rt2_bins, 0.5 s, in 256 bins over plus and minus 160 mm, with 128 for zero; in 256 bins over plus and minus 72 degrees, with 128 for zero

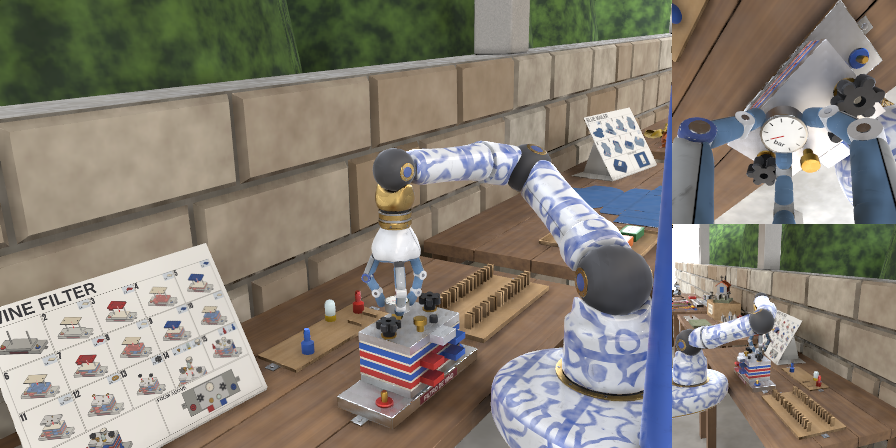R 411 97 156, 1 0 -100, -97 -22 -1, 41, tips 0 -29 145, 25 14 145, -24 14 146. Base. Camera -229 998 630, 63 -73 -28, -77 -64 -5

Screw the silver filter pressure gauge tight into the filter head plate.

0 128 128 128 128 128 69 211 128 135 125 120 123 123 135 123 123 128 128 128
